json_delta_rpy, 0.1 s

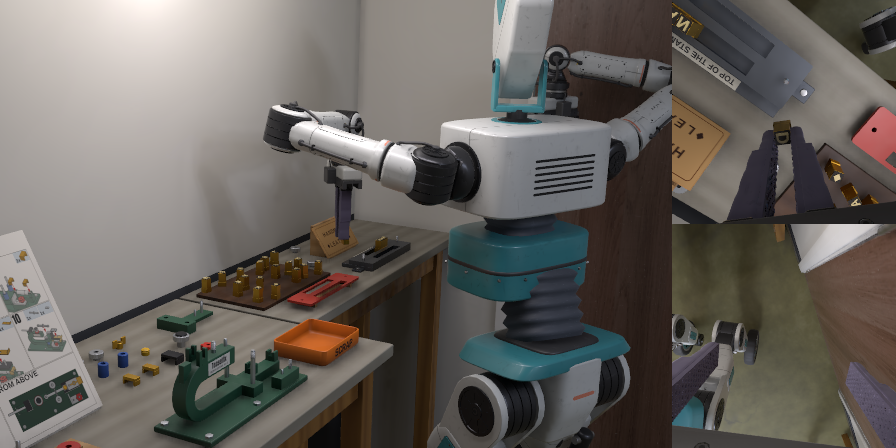R 280 -340 241, 0 0 -100, 0 -100 0, 128. L 471 138 87, 0 1 -100, -95 30 0, 14. Base. Camera -1237 1365 632, 79 -56 -24, -57 -82 2

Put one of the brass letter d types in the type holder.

{"left": {"position": {"x": 6.6, "y": -24.3, "z": -0.1}, "rotation": {"roll": 0.1, "pitch": -0.2, "yaw": 9.2}, "grip": 0.00}}
